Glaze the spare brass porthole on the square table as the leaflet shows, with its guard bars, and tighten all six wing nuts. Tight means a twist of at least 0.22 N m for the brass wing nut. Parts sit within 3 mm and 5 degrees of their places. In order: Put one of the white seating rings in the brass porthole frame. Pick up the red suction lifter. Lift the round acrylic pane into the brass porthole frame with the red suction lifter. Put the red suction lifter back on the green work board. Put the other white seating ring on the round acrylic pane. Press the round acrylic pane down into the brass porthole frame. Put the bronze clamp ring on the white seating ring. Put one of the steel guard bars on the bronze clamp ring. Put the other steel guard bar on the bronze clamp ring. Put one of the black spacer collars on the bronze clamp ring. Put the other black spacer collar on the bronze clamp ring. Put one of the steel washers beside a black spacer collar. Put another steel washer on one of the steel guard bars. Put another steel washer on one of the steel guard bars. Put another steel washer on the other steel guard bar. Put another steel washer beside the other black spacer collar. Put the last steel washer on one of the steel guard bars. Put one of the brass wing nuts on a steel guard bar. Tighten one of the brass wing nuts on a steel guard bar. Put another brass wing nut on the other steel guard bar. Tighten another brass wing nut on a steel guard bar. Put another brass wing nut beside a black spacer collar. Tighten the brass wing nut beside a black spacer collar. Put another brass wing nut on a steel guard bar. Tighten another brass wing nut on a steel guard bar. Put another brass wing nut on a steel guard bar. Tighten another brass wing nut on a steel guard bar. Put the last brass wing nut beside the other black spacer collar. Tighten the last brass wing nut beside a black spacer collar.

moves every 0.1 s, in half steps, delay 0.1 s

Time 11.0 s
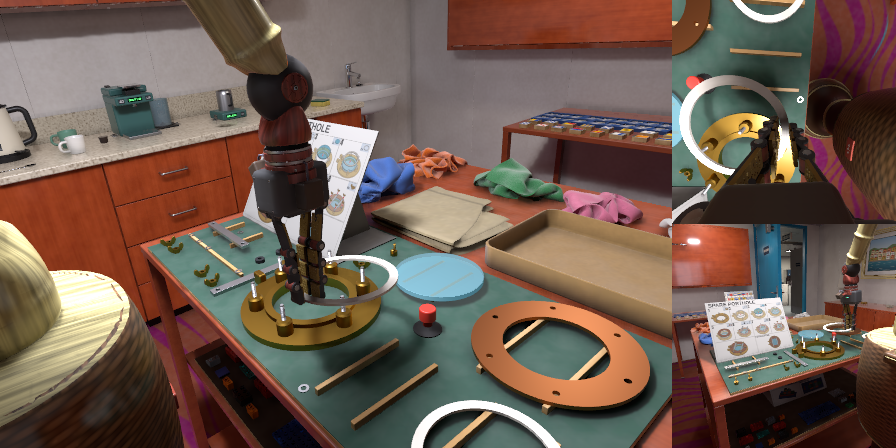C524 R480589396500600493426495432014e429434371

R437524584511508501500
R444532570509506500500
R456532556508506502500
R470528536
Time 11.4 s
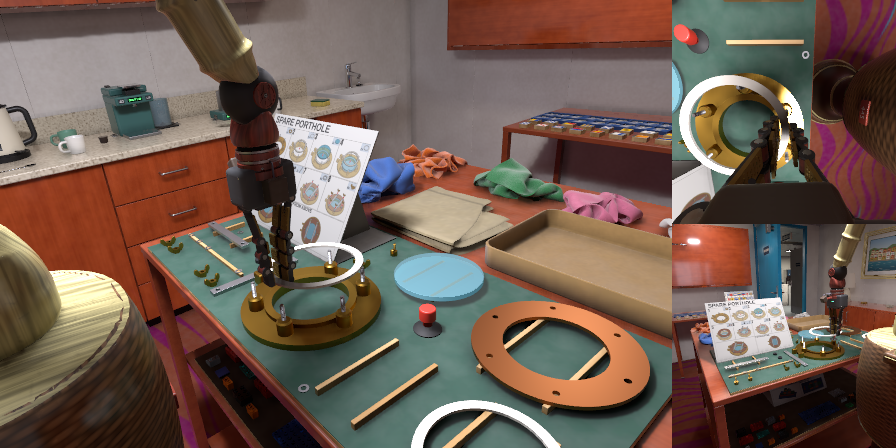C524 R469594411501600497424498436014e427435377

R483522520504504500500
R492510507504502500500
R497502501
R499498497
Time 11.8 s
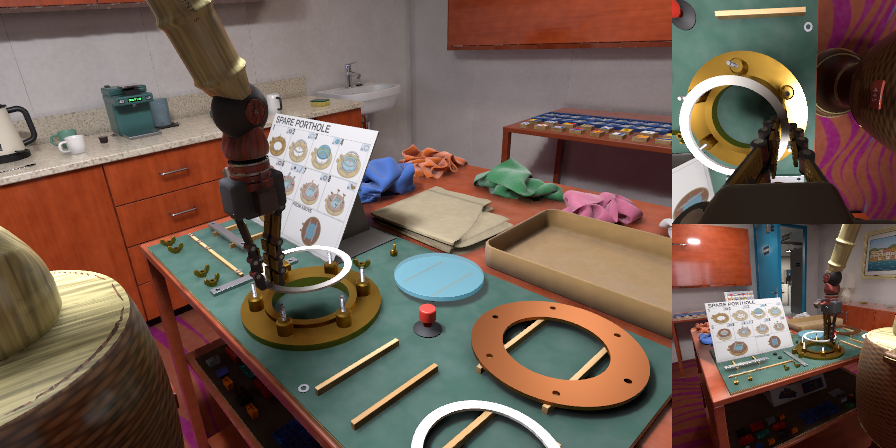C524 R465599417500600500422500438014e428438382

hold
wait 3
R500498496
hold
hold
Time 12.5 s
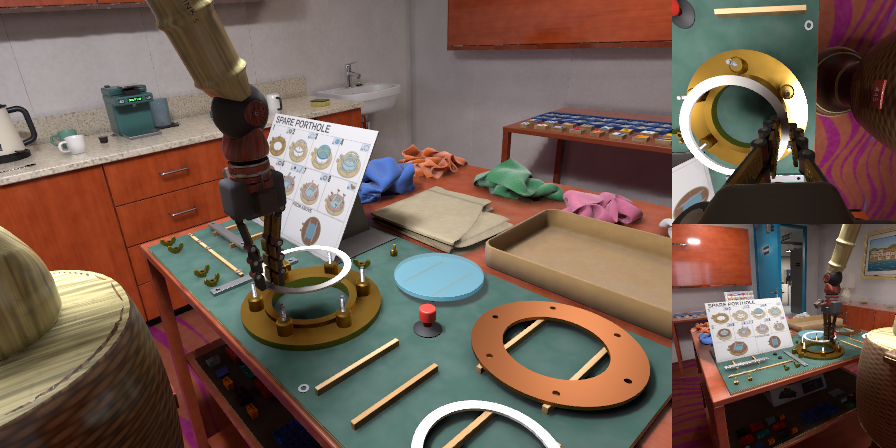C524 R465599417500600500422500438014e429438382

hold
R501504498
R502514496
R505526496
R505534496
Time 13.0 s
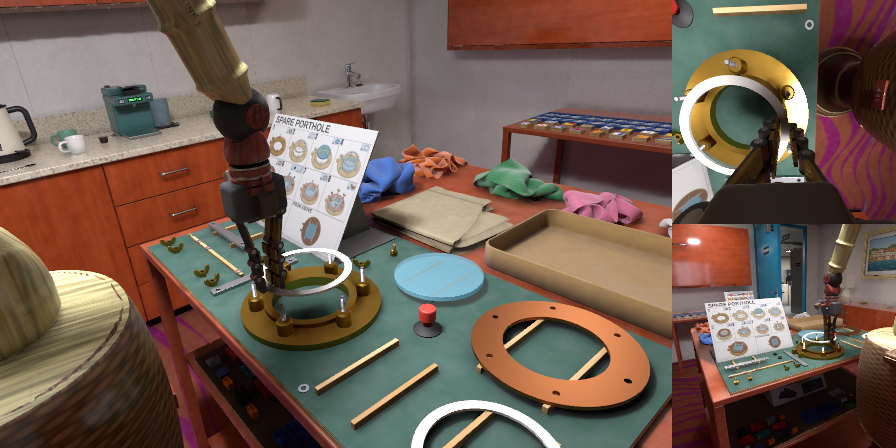C524 R465602417500600500422499438014e431440384

R504536497
R501534498
R499526497
R499520497
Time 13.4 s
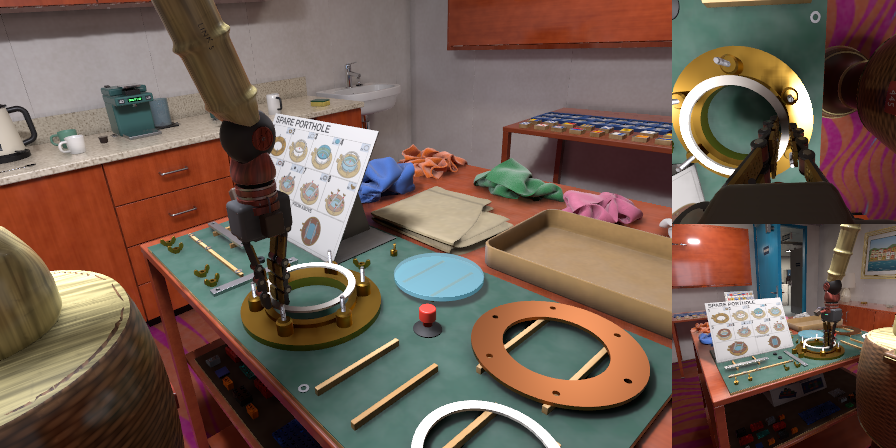C524 R466610417499600500422499438014e436445388

R499512497
R499506497
R501500498
hold
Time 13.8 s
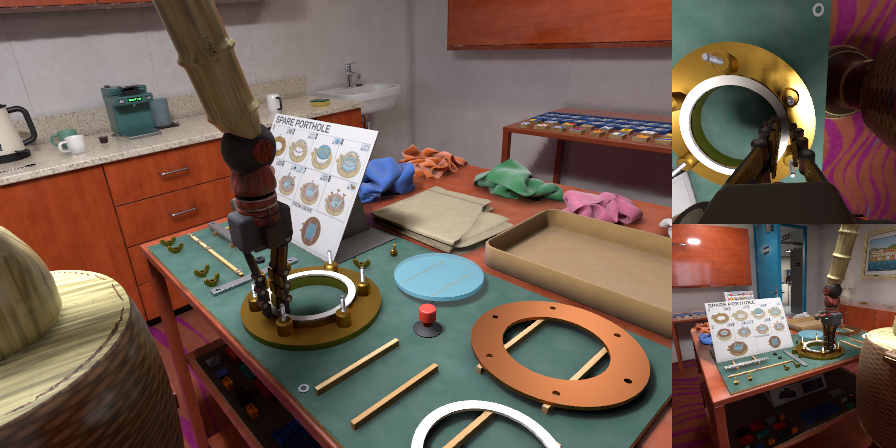C524 R466613417500600500422500438014e437447389

hold
R499496497500502500510
R499496497500502500509
hold
hold
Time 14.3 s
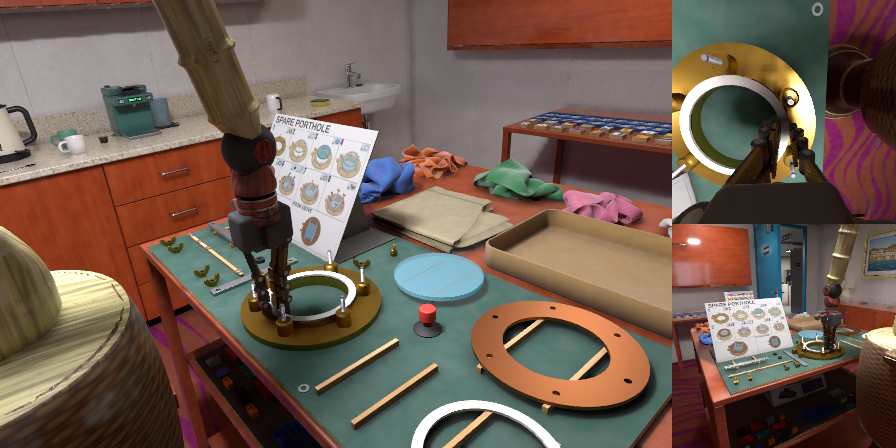C524 R466613417500600500421500438014e437446389

hold
hold
hold
hold
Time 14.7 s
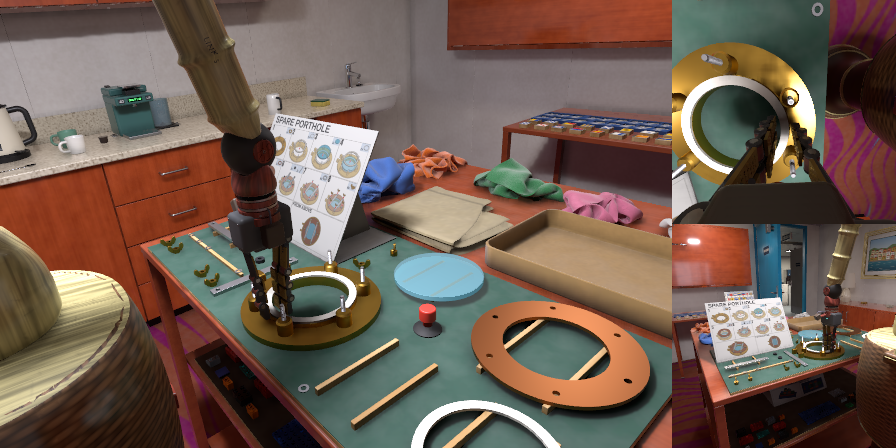C524 R466613417500600500421500438023e437446389

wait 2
R504486497
R509474496500500500522
R523458494
R539444491
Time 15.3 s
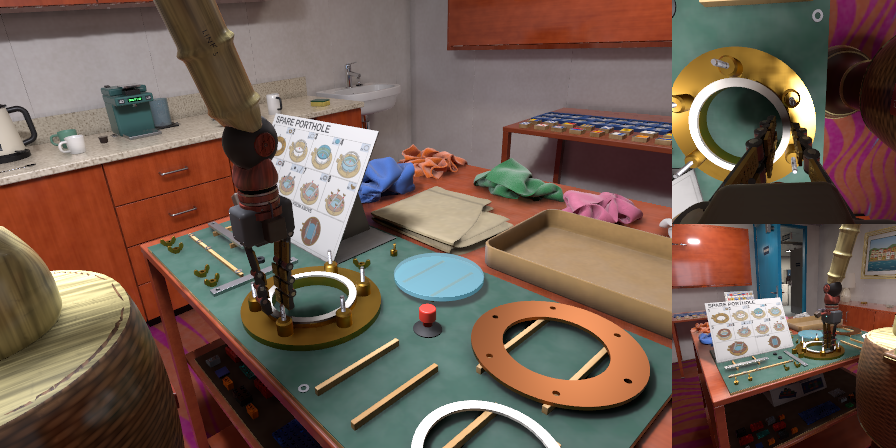C524 R468608416500600500421500438023e435444386

R565436488
R585436483
R604448481
R614462480
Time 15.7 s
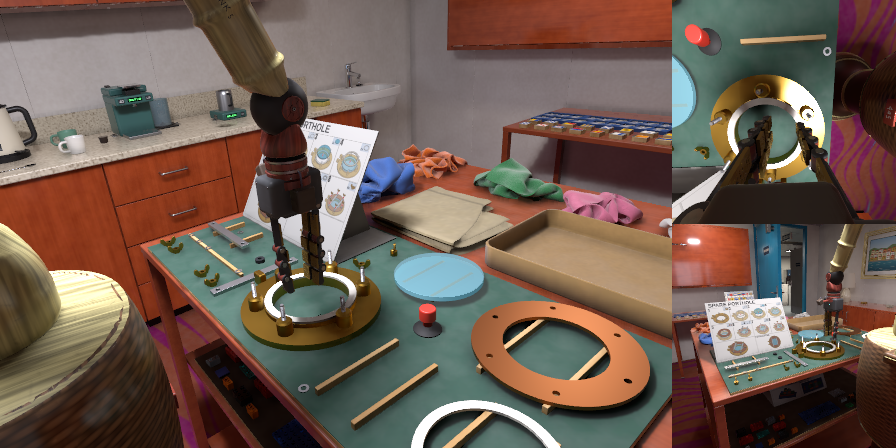C524 R485595414500600501421500438045e438439379

R618480480
R619492478
R617508477
R614520480
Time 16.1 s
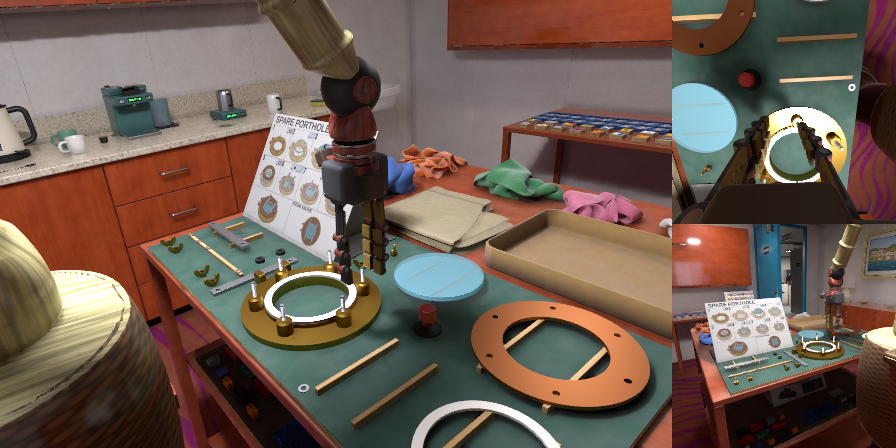C524 R511594409499600500421499438045e451444379

R599530483
R578534484
R553530489500500496500
R530522493
